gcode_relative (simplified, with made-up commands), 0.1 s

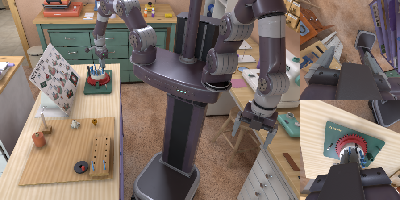R -89 -610 940, -1 0 -100, 39 92 0, 10. L 272 388 1154, 0 0 -100, 0 -100 0, 94. Base. Camera 924 372 1738, -68 -40 -62, -53 85 3

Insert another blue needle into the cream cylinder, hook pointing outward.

T1 G91 G1 X0.0 Y0.1 Z8.3
